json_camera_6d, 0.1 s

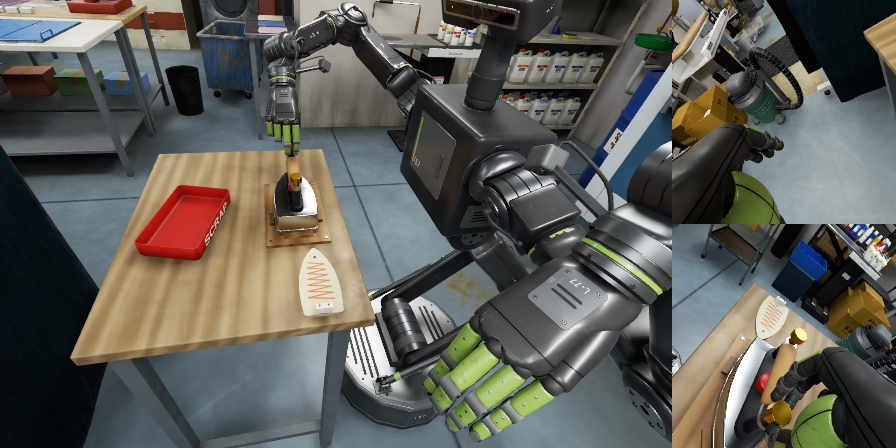R -112 -194 818, -6 76 65, 12 65 -75, 21, tips 15 29 124, 24 64 125, 6 65 126, -10 40 66, -22 39 59. L 144 140 324, -7 76 65, 89 -24 38, 96, tips 15 12 123, 21 -106 124, 4 -106 125, -13 -107 122, -28 -104 102. Base. Camera 1406, 6 -76 -65
{"right": {"position": [-0.112, -0.194, 0.818], "rotation": [0.991, -0.034, 0.129, 0.120, 0.653, -0.748], "gripper": 0.021, "thumb": [0.015, 0.029, 0.124], "index": [0.024, 0.064, 0.125], "middle": [0.006, 0.065, 0.126], "ring": [-0.010, 0.040, 0.066], "little": [-0.022, 0.039, 0.059]}, "left": {"position": [0.144, 0.140, 0.324], "rotation": [-0.448, -0.607, 0.656, 0.891, -0.243, 0.383], "gripper": 0.096, "thumb": [0.015, 0.012, 0.123], "index": [0.021, -0.106, 0.124], "middle": [0.004, -0.106, 0.125], "ring": [-0.013, -0.107, 0.122], "little": [-0.028, -0.104, 0.102]}, "base": [0.000, 0.000, 0.000]}

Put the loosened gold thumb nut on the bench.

{"right": {"position": [-0.112, -0.195, 0.819], "rotation": [0.991, -0.035, 0.129, 0.121, 0.653, -0.747], "gripper": 0.005, "thumb": [0.016, 0.039, 0.122], "index": [0.023, 0.061, 0.124], "middle": [0.006, 0.059, 0.123], "ring": [-0.010, 0.040, 0.063], "little": [-0.021, 0.039, 0.056]}, "left": {"position": [0.144, 0.140, 0.324], "rotation": [-0.448, -0.608, 0.656, 0.891, -0.243, 0.383], "gripper": 0.096, "thumb": [0.015, 0.012, 0.123], "index": [0.021, -0.106, 0.124], "middle": [0.004, -0.106, 0.125], "ring": [-0.013, -0.107, 0.122], "little": [-0.028, -0.104, 0.102]}, "base": [0.000, 0.000, 0.000]}
